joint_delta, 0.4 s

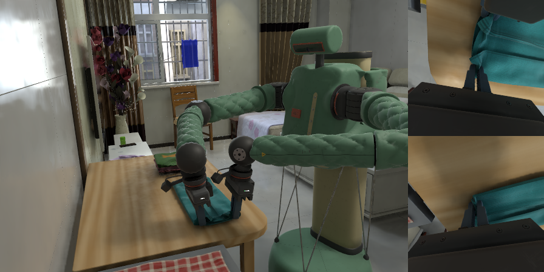R joints 89 -3 -94 58 96 -92 -104, 860 237 16, -14 -5 -99, -25 -96 9, 7. L joints 88 56 -93 110 86 -77 39, 755 266 16, 9 -11 -99, -26 -96 8, 6. Torso joints 491. Camera 1297 999 493, -50 -83 -24, -85 53 -5

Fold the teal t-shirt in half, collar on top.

R498505500506499501501501 L498498499501498501503501
